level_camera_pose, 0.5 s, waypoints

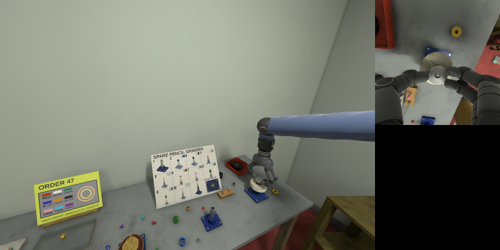R 431 586 607, 2 100 -4, 54 -5 -84, 33, tips 0 -29 158, 15 26 160, -15 26 160. Base. Camera 701, 0 35 94, 100 1 0
R608646402502600496554495416033t500500500i500500500m500500500 B500500500

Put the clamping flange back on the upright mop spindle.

R608652402502600496554495416018t500508497i500493497m500493497
